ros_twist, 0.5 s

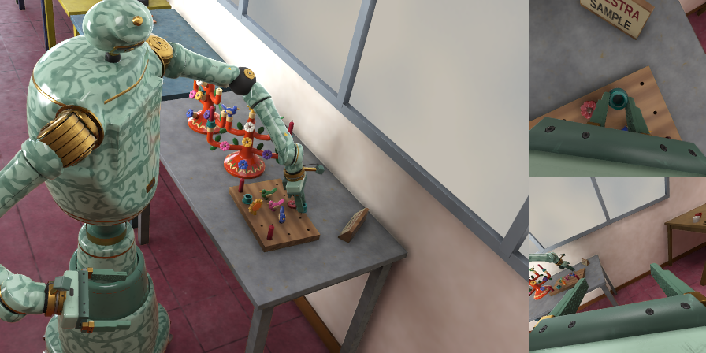R 289 -475 1143, 84 50 -21, 48 -87 -12, 110. L 570 306 882, 35 1 -94, 3 -100 0, 28. Base. Camera 643 -1185 2112, -11 79 -61, 96 25 15

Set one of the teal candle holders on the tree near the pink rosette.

right_twist: {linear: {x: 0.000, y: 0.000, z: 0.000}, angular: {x: 0.00, y: 0.00, z: 0.00}}
right_gripper: {position: 0.110}
left_twist: {linear: {x: -0.120, y: 0.041, z: 0.188}, angular: {x: -0.04, y: 0.05, z: 0.39}}
left_gripper: {position: 0.024}
cmd_vel: {linear: {x: 0.000, y: 0.000}, angular: {z: 0.000}}
